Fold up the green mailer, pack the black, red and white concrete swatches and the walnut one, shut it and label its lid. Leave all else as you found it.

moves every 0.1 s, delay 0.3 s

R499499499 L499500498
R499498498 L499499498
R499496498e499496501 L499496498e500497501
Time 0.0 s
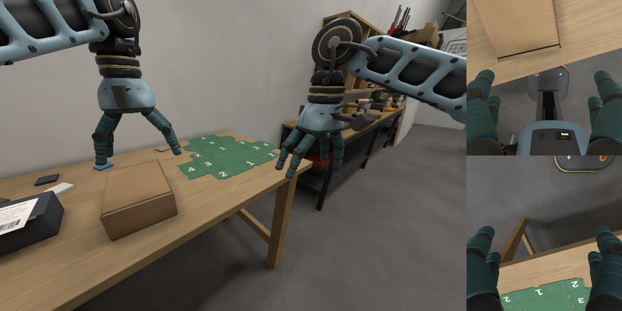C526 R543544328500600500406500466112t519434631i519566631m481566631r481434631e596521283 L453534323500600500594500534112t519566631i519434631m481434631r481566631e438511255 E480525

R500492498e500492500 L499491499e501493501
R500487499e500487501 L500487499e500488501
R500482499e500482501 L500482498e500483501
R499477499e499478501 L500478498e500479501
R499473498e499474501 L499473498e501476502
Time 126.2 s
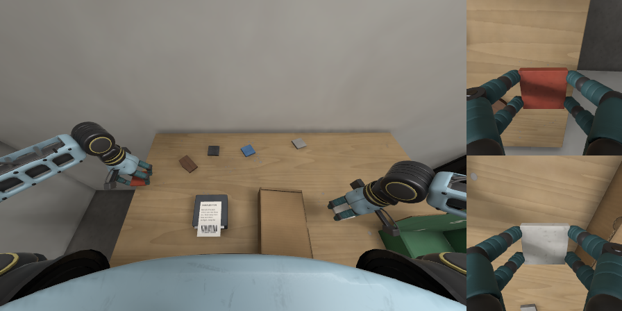C557 R598631276500600500402500482050t519468630i519534631m481533631r481467631e623528226 L413631311500600500400500496050t519532630i519466631m481466631r481532631e374561248 E500556

R541499435500509500500e469468472
R546499439500509500500e474479474
R554499446499509500500e482492474
R557499453499508499500
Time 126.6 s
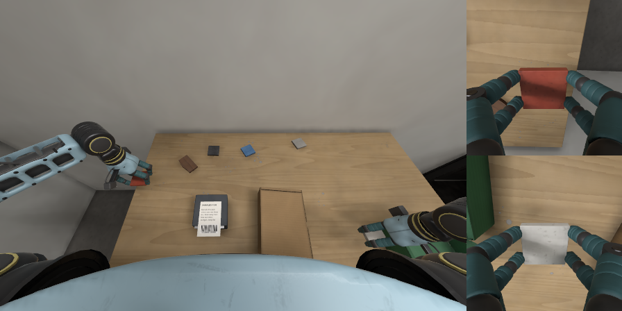C557 R612631256500600501400500491050t519468630i519534631m481533631r481467631e612513215 L413631311500600500400500496050t519532630i519466631m481466631r481532631e374561248 E500556

R543499468
hold
R508499494
hold
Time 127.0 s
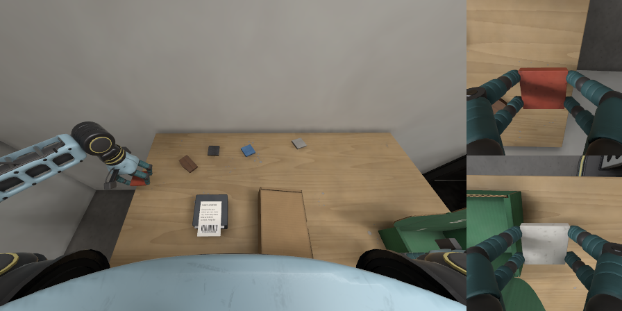C557 R628631243500600500400500499050t519468630i519534631m481533631r481467631e607512207 L413631312500600500400500496050t519532630i519466631m481466631r481532631e374561248 E500556

hold
hold
hold
hold
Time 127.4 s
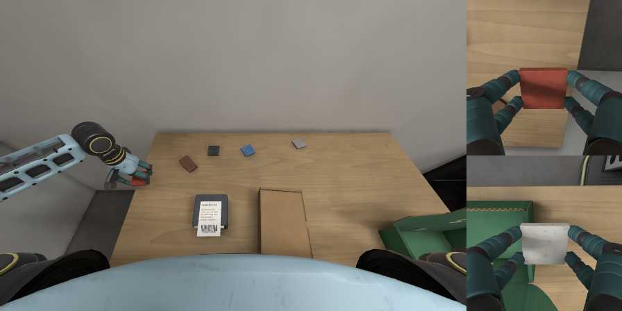C557 R630631241500600500400500499050t519468630i519534631m481533631r481467631e607512206 L413631311500600500400500496050t519532630i519466631m481466631r481532631e374561248 E500556

R499501500 L499500499
hold
hold
hold
hold
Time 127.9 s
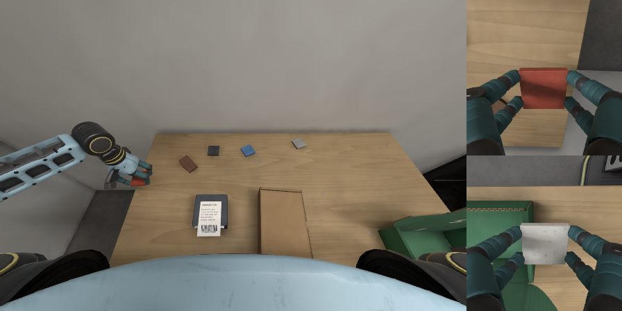C557 R629631241500600500400500499050t519468630i519534631m481533631r481467631e607512206 L413631311500600500400500496050t519532630i519466631m481466631r481532631e374561248 E500556

B499499500
B498495500
B495489500
B492483500
R503501498501501501500 B489477500
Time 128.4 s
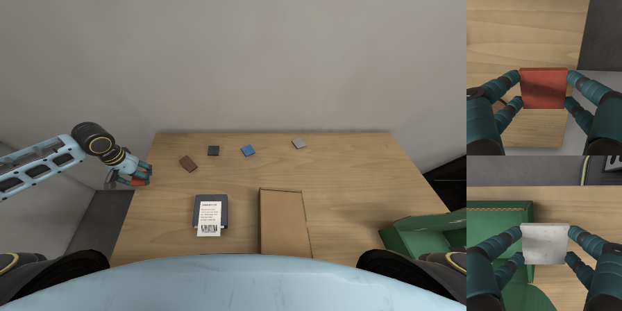C557 R630631241501600500400501499050t519468630i519534631m481533631r481467631e608512206 L413632311500600500400500496050t519532630i519466631m481466631r481532631e374561247 E500556

B487472500
B485467501
B482462501
B480457501
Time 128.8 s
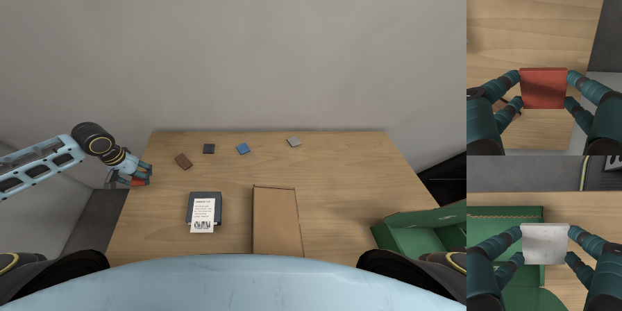C557 R630631241500600500400500500050t519468630i519534631m481533631r481467631e608512206 L413631311500600500400500496050t519532630i519466631m481466631r481532631e374560247 E500556

B478453500
B476449500
B474445500
B473442501
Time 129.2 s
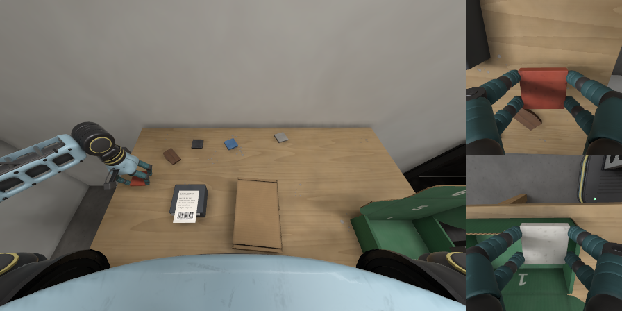C557 R630631241500600500400500500050t519468630i519534631m481533631r481467631e605512207 L413631311500600500400500496050t519532630i519466631m481466631r481532631e372561249 E500556

B471439501
R500500499 B470437501
B469435500
B469433500
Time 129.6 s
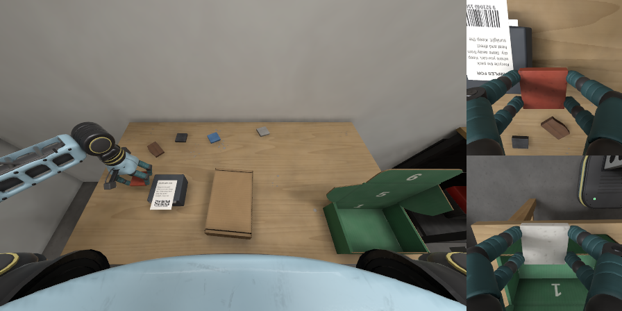C557 R630631241500600500400500500050t519468630i519534631m481533631r481467631e607512206 L413631311500600500400500496050t519532630i519466631m481466631r481532631e374561248 E500556

B468432501
B468432501
B468432501
B468432501
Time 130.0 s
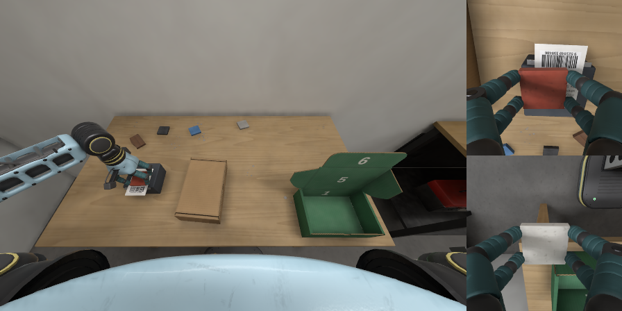C557 R629631241500600500400500500050t519468630i519534631m481533631r481467631e603512207 L413631311500600500400500496050t519532630i519466631m481466631r481532631e370561250 E500556

B469433501
B470435500
B471437500
B471440501
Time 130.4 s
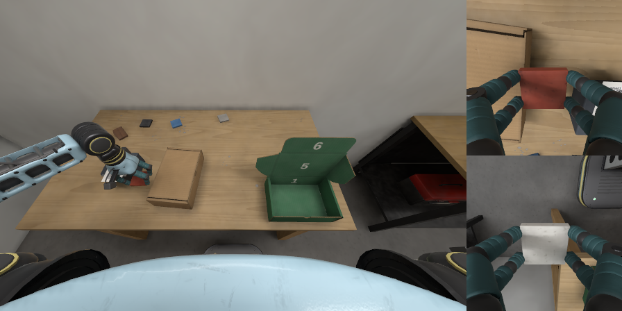C557 R629631241500600500400500500050t519468630i519534631m481533631r481467631e603512208 L413631312500600500400500496050t519532630i519466631m481466631r481532631e370561250 E500556

B473443501
B475446501
B477450500
B478454500
